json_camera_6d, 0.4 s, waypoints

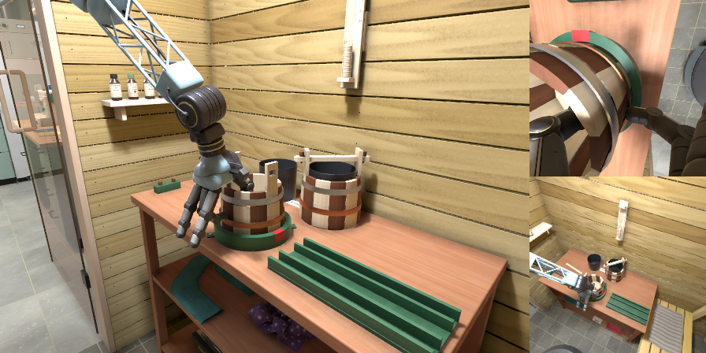R -86 97 794, 18 87 46, -71 43 -55, 21, tips 0 -25 158, 30 125 157, 0 20 158, -30 124 157. Camera 1191, 0 -95 -31
{"arm": {"position": [-0.086, 0.097, 0.794], "rotation": [0.680, 0.226, -0.697, -0.711, 0.435, -0.552], "gripper": 0.021, "thumb": [0.000, -0.025, 0.158], "index": [0.030, 0.125, 0.157], "middle": [0.000, 0.020, 0.158], "ring": [-0.030, 0.124, 0.157]}}

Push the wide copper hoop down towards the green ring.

{"arm": {"position": [-0.090, 0.066, 0.780], "rotation": [0.681, 0.226, -0.696, -0.710, 0.439, -0.551], "gripper": 0.028, "thumb": [0.000, -0.025, 0.158], "index": [0.030, 0.125, 0.157], "middle": [0.000, 0.026, 0.163], "ring": [-0.030, 0.124, 0.158]}}
